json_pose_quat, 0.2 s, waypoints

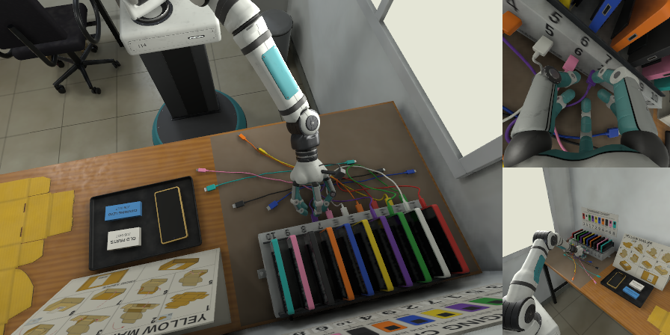R 790 382 856, 79 1 -62, -18 -95 -24, 41, tips 0 -28 147, 27 -9 146, 17 23 146, -17 23 147, -27 -9 146. Base. Camera 937 183 1599, -38 6 -92, 20 98 -2
{"arm": {"position": [0.790, 0.382, 0.856], "rotation": [0.070, -0.889, 0.138, -0.431], "gripper": 0.041, "thumb": [0.000, -0.028, 0.147], "index": [0.027, -0.009, 0.146], "middle": [0.017, 0.023, 0.146], "ring": [-0.017, 0.023, 0.147], "little": [-0.027, -0.009, 0.146]}, "base": [0.000, 0.000, 0.000]}

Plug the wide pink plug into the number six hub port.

{"arm": {"position": [0.787, 0.383, 0.868], "thumb": [0.000, -0.029, 0.147], "index": [0.028, -0.009, 0.147], "middle": [0.016, 0.022, 0.146], "ring": [-0.017, 0.023, 0.146], "little": [-0.028, -0.009, 0.147]}}
